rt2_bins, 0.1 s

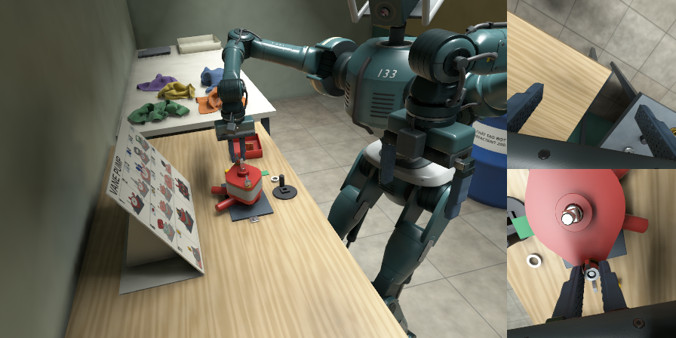R 429 -203 110, -1 -1 -100, 95 -32 0, 19. L 405 389 290, 0 0 -100, 0 100 0, 110. Base. Camera 850 689 624, -41 -77 -49, -86 50 -8

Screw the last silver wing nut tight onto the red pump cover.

0 128 128 128 128 128 128 163 128 128 128 128 128 128 0 128 128 128
